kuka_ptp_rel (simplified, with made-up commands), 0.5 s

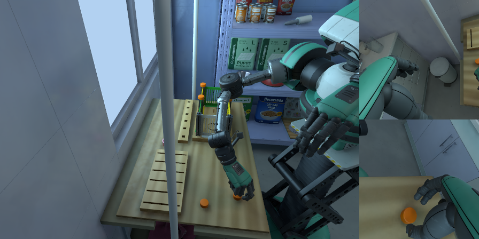R joints 74 23 -86 85 104 -63 -63, 414 55 54, 0 0 -100, -43 90 0, 45, tips 15 17 125, 24 77 125, 6 77 125, -10 40 66, -21 39 59. L joints 114 65 -61 134 91 -110 75, 349 200 418, 0 0 -100, -98 -18 0, 96, tips 15 12 123, 21 -106 124, 4 -106 125, -13 -107 122, -28 -104 102. Torso joints 275. Base. Camera 757 485 754, -21 -78 -59, -96 27 -1

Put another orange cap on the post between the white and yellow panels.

R: PTP_REL {A1 -2.30, A2 -0.59, A3 -0.51, A4 -1.98, A5 -1.40, A6 1.56, A7 -2.26}
R: GRIP(45.1)
